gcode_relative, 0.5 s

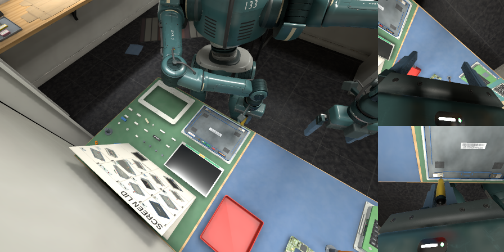R 312 143 100, 0 0 -100, -17 -99 0, 19. L 436 368 292, 0 0 -100, 0 100 0, 110. Base. Camera 755 20 802, -45 -15 -88, -23 97 -4

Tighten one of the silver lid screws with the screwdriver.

T1 G91 G1 X-0.8 Y0.1 Z0.4 A0.0 B0.1 C-47.7 S0.0
